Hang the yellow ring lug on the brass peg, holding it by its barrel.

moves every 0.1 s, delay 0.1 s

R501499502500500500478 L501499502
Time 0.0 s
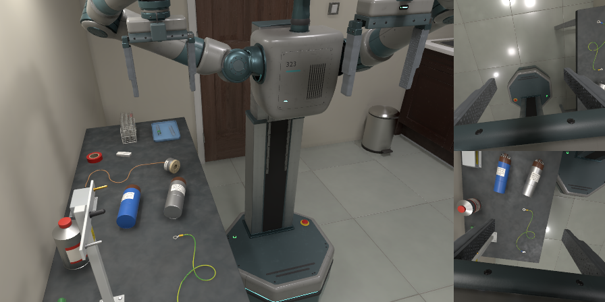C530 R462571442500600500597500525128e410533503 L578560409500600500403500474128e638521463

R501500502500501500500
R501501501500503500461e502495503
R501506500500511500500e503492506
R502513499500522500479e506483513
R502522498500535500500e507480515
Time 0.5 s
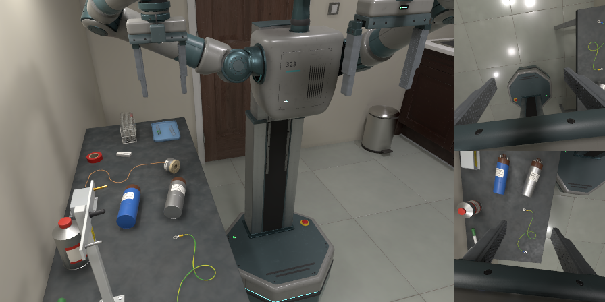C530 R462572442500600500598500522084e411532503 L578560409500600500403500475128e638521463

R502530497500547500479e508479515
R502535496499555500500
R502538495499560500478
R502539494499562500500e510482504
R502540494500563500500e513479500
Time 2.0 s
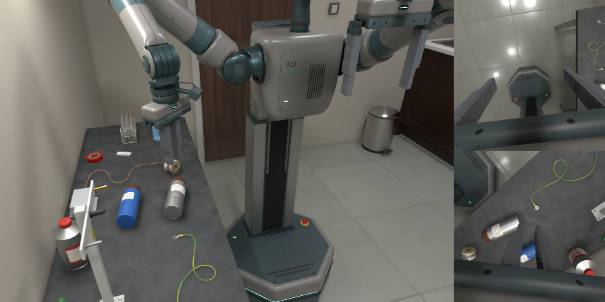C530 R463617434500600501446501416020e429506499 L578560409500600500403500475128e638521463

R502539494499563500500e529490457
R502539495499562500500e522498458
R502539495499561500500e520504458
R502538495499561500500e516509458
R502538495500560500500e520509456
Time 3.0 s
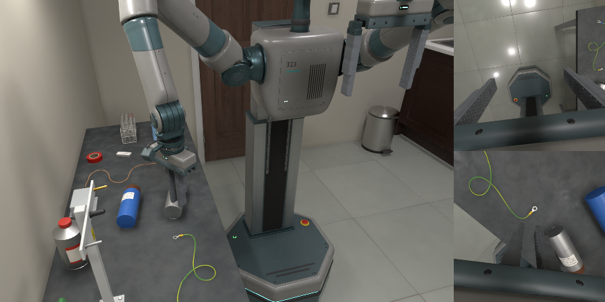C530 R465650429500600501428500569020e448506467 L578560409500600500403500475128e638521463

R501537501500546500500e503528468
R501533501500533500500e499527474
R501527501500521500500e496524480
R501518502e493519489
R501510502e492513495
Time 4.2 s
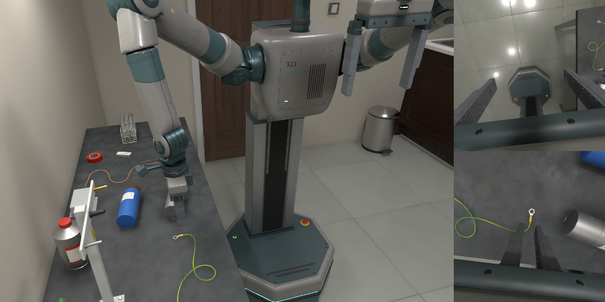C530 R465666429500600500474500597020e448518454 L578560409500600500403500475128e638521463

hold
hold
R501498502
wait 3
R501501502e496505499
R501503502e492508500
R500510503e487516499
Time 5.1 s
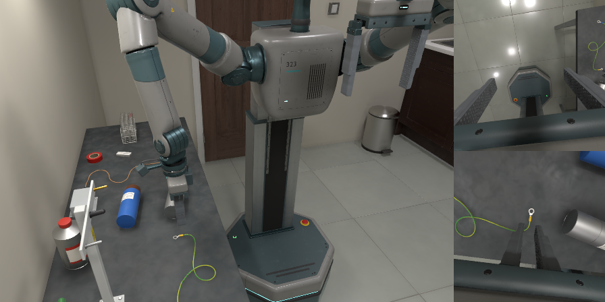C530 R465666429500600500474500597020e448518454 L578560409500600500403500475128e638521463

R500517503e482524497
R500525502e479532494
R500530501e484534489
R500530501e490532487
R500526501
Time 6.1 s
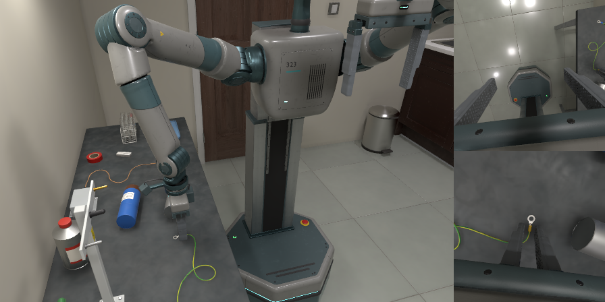C530 R464681429500600500474500597020e440534450 L578560409500600500403500475128e638521463

hold
hold
hold
R501500502500500500480
hold
hold
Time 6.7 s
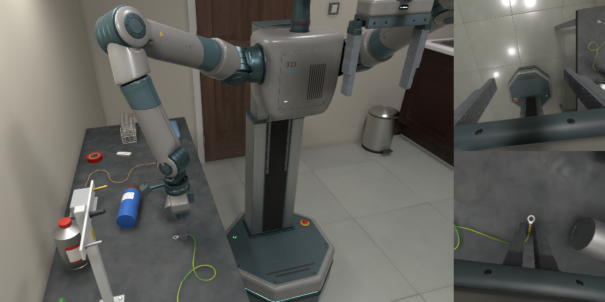C530 R464681429500600500474500597005e440535450 L578560409500600500403500475128e638521463

hold
R500499502
R500496502
R500489502
R501477502e508480505
R501468501e509472510
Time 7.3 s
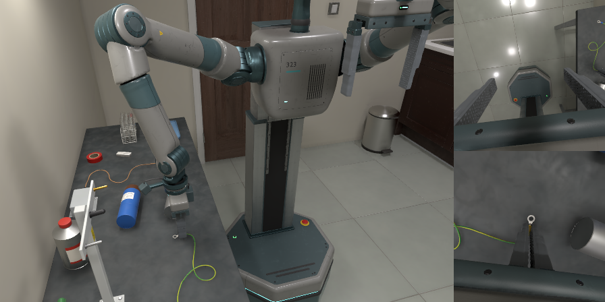C530 R464680429501600500474500597005e440534450 L578560409500600500403500475128e638521463

R502462501
R501466502
R501475502
R500485502
hold
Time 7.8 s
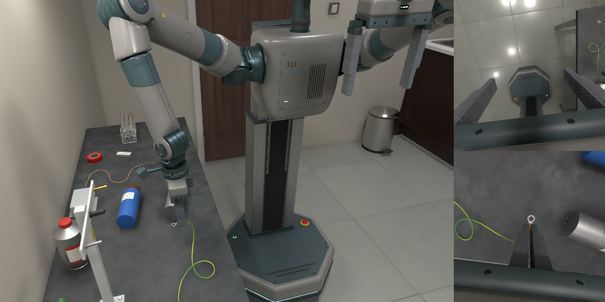C530 R464668429500600500474500597005e442523456 L578560410500600500403500475128e638521463

hold
hold
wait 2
R501499501500500501500
R500498500499499502500
R498497499499499503500e503500496
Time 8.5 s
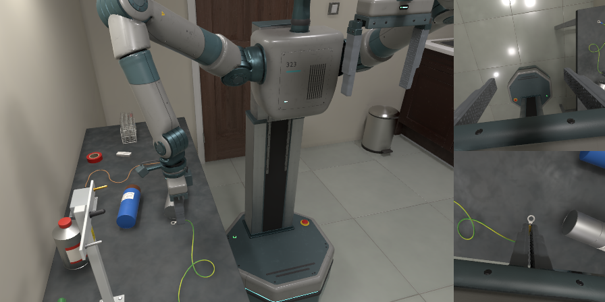C530 R464667430500600500474500597005e441522458 L578560409500600500403500475128e638521463

R496496498498498505500e502500497
R493494496498497508500e500501499
R489492493497496511500e500502499
R485487489496496515500e499503499
R482483484494496518500e498504499
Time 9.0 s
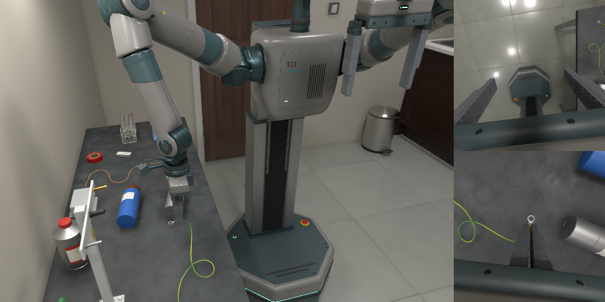C530 R462666428493600498471500596005e442521457 L578560409500600500403500475128e638521463

R480478479493497521500e499505497
R479473475492497523500e501506494
R478467471491499525500e504506491
R479462468491500526500e507506488
R481457466491501527500e511506484
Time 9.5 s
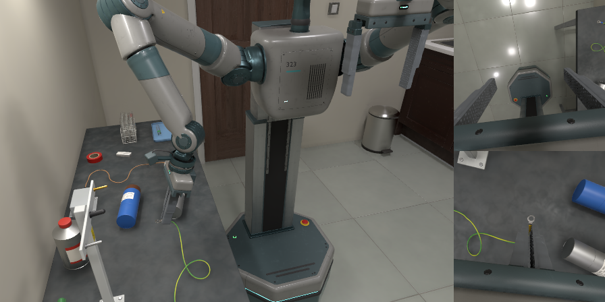C530 R454657420466593489467499594005e442523457 L578560409500600500403500475128e638521463

R483452466491501527500e513506483
R486448466491502527500e515506481
R489445467491503526500e516505482
R492443470492503524500e516505483
R496444473493503522500e515504484
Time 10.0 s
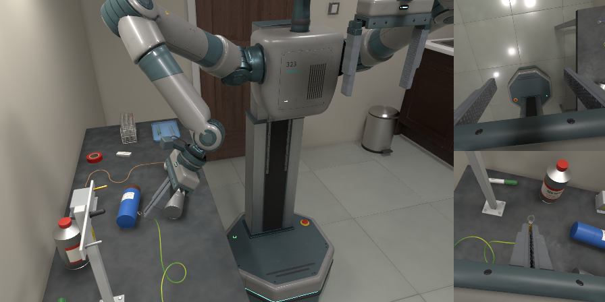C530 R448639405436574479469500595005e446524451 L578560409500600500403500475128e638521463

R498446477494503520500e513504486
R501451481495503517500e512504488
R502458486497503514500e510503490
R502466490497502511500e508502492
R502475494e506502494
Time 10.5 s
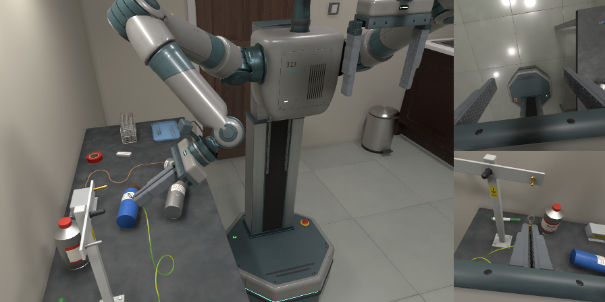C530 R447619396418553477473500596005e450525447 L578560409500600500403500475128e638521463

R501485497499501505500e503501496
hold
hold
R501498501
hold
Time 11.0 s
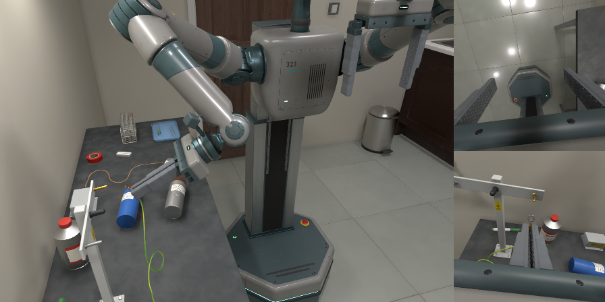C530 R447613394415547478475500597005e451526446 L578560409500600500403500475128e638521463

hold
hold
hold
hold
hold
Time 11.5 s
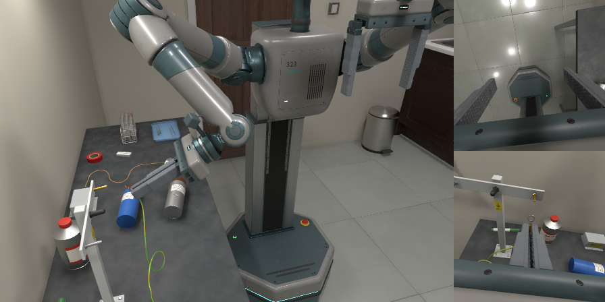C530 R447613394414547478475500597005e452526446 L578560409500600500403500475128e638521463

hold
hold
hold
hold
R500498501
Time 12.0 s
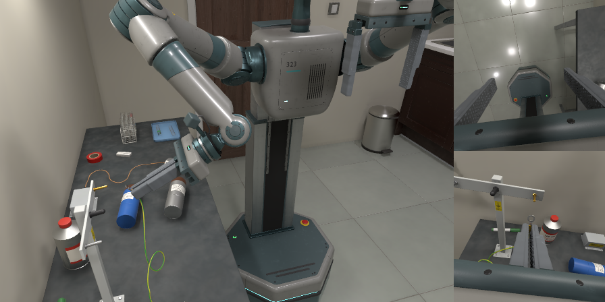C530 R447613394414547478475500597005e452526446 L578560409500600500403500475128e638521463

R498498501
R493497501
R488496500
R485495500
R484495499
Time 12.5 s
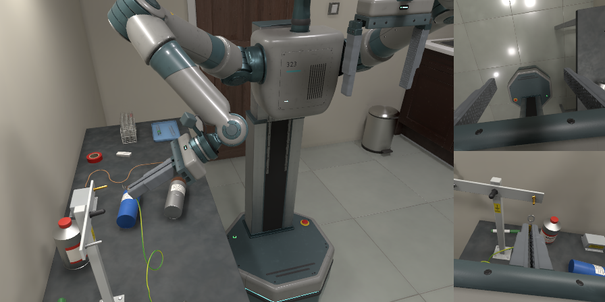C530 R445612394414547478475499597005e450526447 L578560409500600500403500475128e638521463

R488496500
R492497500
hold
R499498501
hold
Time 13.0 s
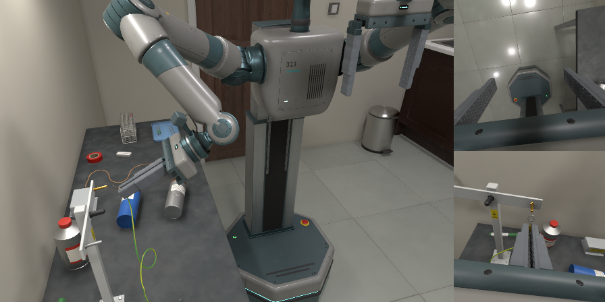C530 R440611393414547478475499597005e447526450 L578560409500600500403500475128e638521463

hold
hold
hold
hold
hold
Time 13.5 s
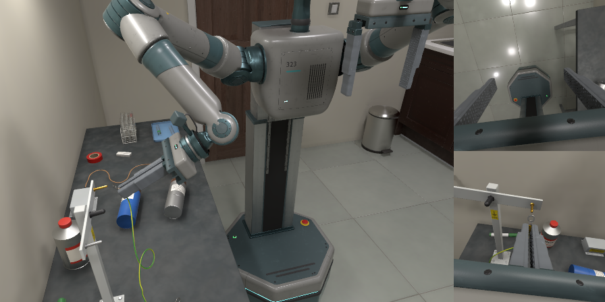C530 R440611393414547478475500597005e447526450 L578560409500600500403500475128e638521463

hold
hold
hold
hold
hold
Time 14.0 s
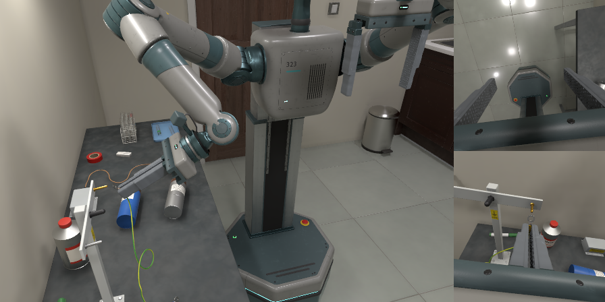C530 R440611393414547478475500597005e447526450 L578560409500600500403500475128e638521463

hold
hold
hold
hold
hold
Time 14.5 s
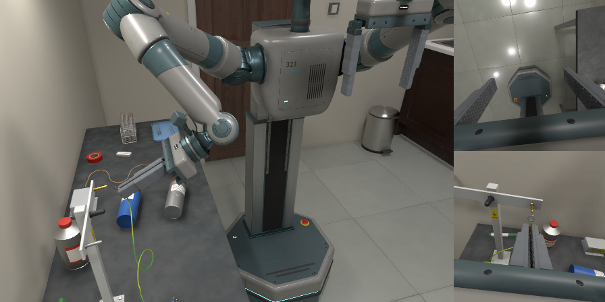C530 R440611393414547478475499597005e447526450 L578560409500600500403500475128e638521463

hold
hold
hold
hold
hold
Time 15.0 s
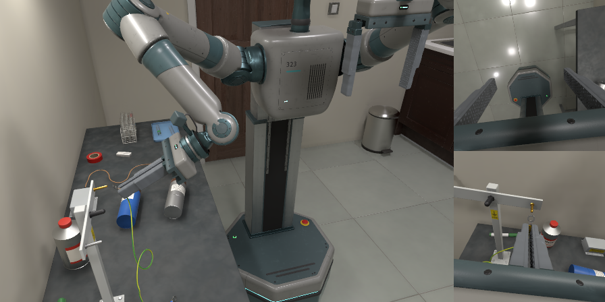C530 R440611393414547478475499597005e447526450 L578560409500600500403500475128e638521463

R500498501
hold
R498496501
R497495501
R495495500
R494496500
R493498499
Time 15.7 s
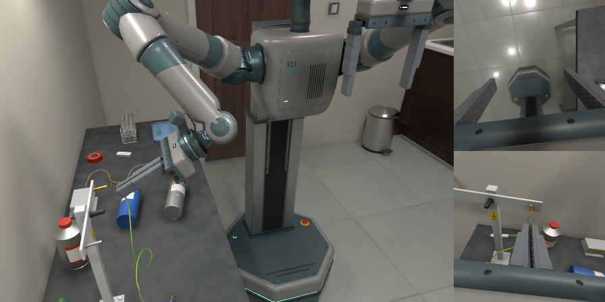C530 R439611393414547478475499597005e446526450 L578560409500600500403500475128e638521463

R493499499
R492499499
R491500499
R490500499
R490500499
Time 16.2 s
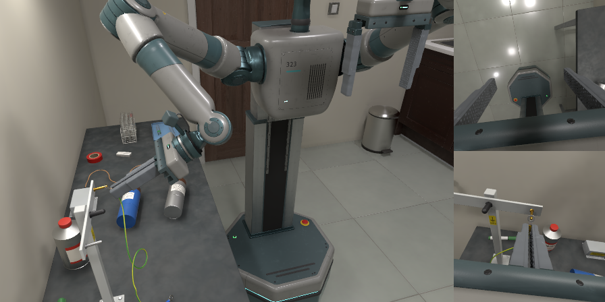C530 R436611392414547478475500597005e444526452 L578560409500600500403500475128e638521463

R491500499
R493500499
R495500500
hold
hold
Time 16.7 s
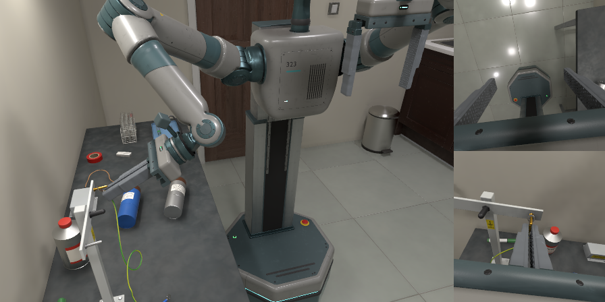C530 R432611391414547478475500597005e442527453 L578560409500600500403500475128e638521463

hold
hold
hold
hold
hold
